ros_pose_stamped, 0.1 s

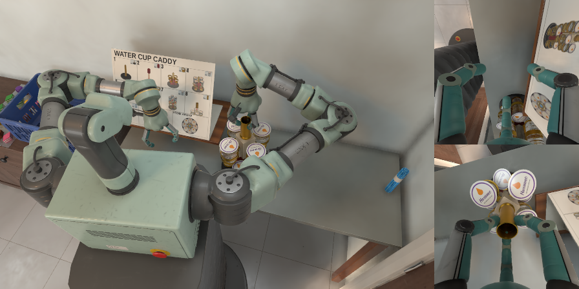R 401 -232 1083, 1 0 -100, 80 61 0, 28, tips 0 -21 145, 19 12 145, -19 11 145. L 405 87 967, 0 0 -100, 94 33 0, 82, tips 0 49 146, 42 -24 146, -43 -25 146. Base. Camera -232 -266 1859, 56 13 -82, 12 -99 -7
right_pose: {position: {x: 0.4011, y: -0.2317, z: 1.0829}, orientation: {x: 0.444, y: 0.896, z: 0.001, w: 0.002}}
right_gripper: {position: 0.0277}
right_thumb: {thumb_x: 0.0000, thumb_y: -0.0211, thumb_z: 0.1450}
right_index: {index_x: 0.0194, index_y: 0.0115, index_z: 0.1451}
right_middle: {middle_x: -0.0191, middle_y: 0.0109, middle_z: 0.1449}
left_pose: {position: {x: 0.4048, y: 0.0871, z: 0.9668}, orientation: {x: 0.577, y: 0.816, z: 0.001, w: 0.000}}
left_gripper: {position: 0.0817}
left_thumb: {thumb_x: 0.0000, thumb_y: 0.0489, thumb_z: 0.1464}
left_index: {index_x: 0.0420, index_y: -0.0243, index_z: 0.1461}
left_middle: {middle_x: -0.0426, middle_y: -0.0246, middle_z: 0.1462}
base: {forward: 0.0000, left: 0.0000, turn_left: 0.000}

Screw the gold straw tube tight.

right_pose: {position: {x: 0.4011, y: -0.2318, z: 1.0837}, orientation: {x: 0.454, y: 0.891, z: 0.001, w: 0.003}}
right_gripper: {position: 0.0131}
right_thumb: {thumb_x: 0.0000, thumb_y: -0.0005, thumb_z: 0.1340}
right_index: {index_x: -0.0066, index_y: -0.0045, index_z: 0.1270}
right_middle: {middle_x: 0.0064, middle_y: -0.0046, middle_z: 0.1279}
left_pose: {position: {x: 0.4046, y: 0.0872, z: 0.9669}, orientation: {x: 0.577, y: 0.816, z: 0.001, w: 0.001}}
left_gripper: {position: 0.0821}
left_thumb: {thumb_x: 0.0000, thumb_y: 0.0485, thumb_z: 0.1464}
left_index: {index_x: 0.0422, index_y: -0.0244, index_z: 0.1462}
left_middle: {middle_x: -0.0429, middle_y: -0.0248, middle_z: 0.1462}
base: {forward: -0.0002, left: 0.0001, turn_left: 0.000}
